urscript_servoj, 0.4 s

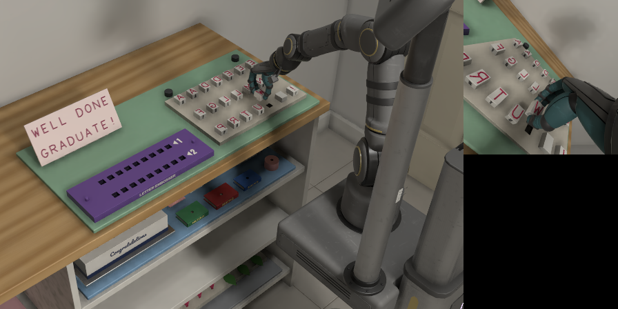R joints 39 15 26 115 13 16 -28, 513 -77 75, 0 0 -100, 100 3 0, 24, tips 13 20 104, 18 56 105, 4 57 105. Torso joints 523. Base. Camera -519 987 1146, 55 -51 -66, -66 -75 3
servoj([0.6833, 0.2682, 0.4620, 2.0017, 0.2203, 0.2859, -0.4933])
rq_move(179)
set_thumb([0.013, 0.020, 0.104])
set_index([0.018, 0.056, 0.105])
set_middle([0.004, 0.057, 0.105])
set_torso([0.523])
set_base([0.000, 0.000, 0.0000])

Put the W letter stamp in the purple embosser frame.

servoj([0.1024, 0.2686, 0.1584, 1.9405, -0.1598, 0.2939, 0.1463])
rq_move(226)
set_thumb([0.014, 0.028, 0.103])
set_index([0.018, 0.051, 0.104])
set_middle([0.004, 0.055, 0.104])
set_base([0.000, 0.000, 0.0003])
